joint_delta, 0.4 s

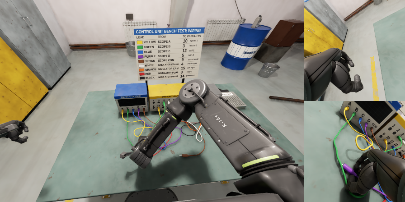R joints 87 -1 -133 115 37 -80 147, 364 32 -2, 0 7 -100, 99 -16 -1, 11, tips 14 22 91, 15 56 92, 5 36 62, -8 34 56, -17 33 50. L joints 35 115 -57 125 59 -40 71, 380 490 187, 3 -4 -100, -87 -50 0, 14, tips 14 -21 91, 14 -58 91, 5 -36 62, -9 -34 56, -18 -33 50. Torso joints 734. Base. Head -5 46. Camera 133 -5 605, 69 -6 -72, -9 -100 0

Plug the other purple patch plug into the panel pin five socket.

R492489507482504500493500t500500500i500500500m499500500r500500500l500500500 Lt500500500i500500500m500500500r500500500l500500500 B500500500 E501500
